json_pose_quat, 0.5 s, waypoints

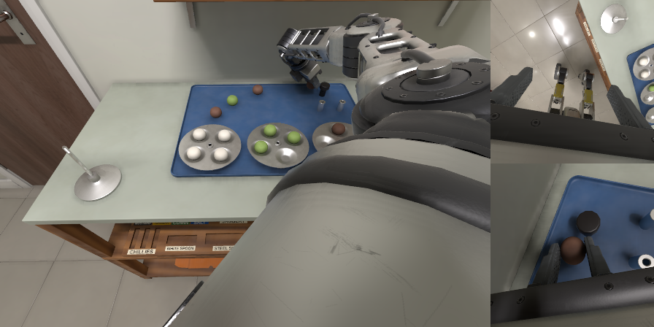R 343 -764 56, -23 -61 -76, -94 35 0, 35. L 461 108 434, 0 0 -100, 0 -100 0, 110. Base. Head -51 52. Camera 87 -58 480, 39 -48 -79, -78 -63 0
{"right": {"position": [0.343, -0.764, 0.056], "rotation": [0.284, 0.535, -0.771, 0.196], "gripper": 0.035}, "left": {"position": [0.461, 0.108, 0.434], "rotation": [0.000, 1.000, 0.000, 0.000], "gripper": 0.110}, "base": [0.000, 0.000, 0.000], "head": [-0.890, 0.908]}

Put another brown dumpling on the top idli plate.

{"right": {"position": [0.282, -0.686, 0.087], "gripper": 0.032}, "head": [-0.893, 0.906]}
